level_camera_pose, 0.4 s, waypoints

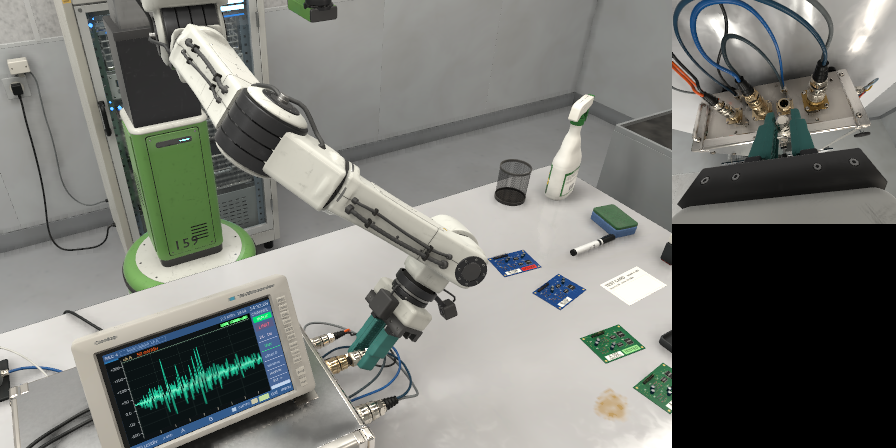R 43 704 631, -56 77 -30, 47 0 -88, 21. Camera 844, 0 58 82, 100 0 0
R511676408444577470547500412021

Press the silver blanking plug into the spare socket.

R511679408444577470547500412000
